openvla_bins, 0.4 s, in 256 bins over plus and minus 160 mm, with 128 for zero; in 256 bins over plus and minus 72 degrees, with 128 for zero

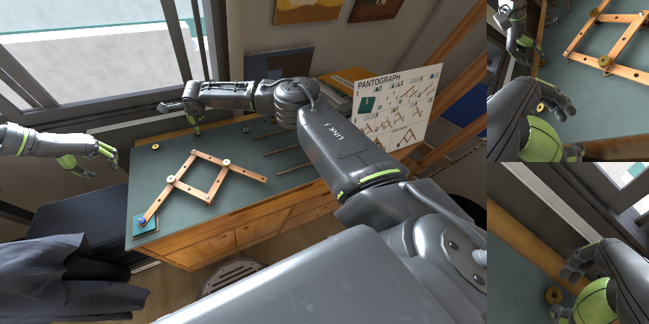R -202 -144 689, 0 63 78, -44 -70 56, 35, tips 15 22 124, 24 71 125, 7 72 125, -10 40 66, -22 40 59. L -395 21 454, 0 63 78, -75 52 -41, 36, tips 14 -22 124, 23 -73 126, 6 -72 125, -10 -40 66, -21 -39 60. Base. Head -21 51. Camera 500, 0 -63 -78

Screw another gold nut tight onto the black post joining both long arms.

127 133 134 128 128 128 93 128 128 128 128 128 128 128 128 128 128 128 128 128 128 128 128 128 128 128 128 128 95 128 128 128 128 128 128 128 128 128 128 128 128 128 128 128 128 128 128 128 128
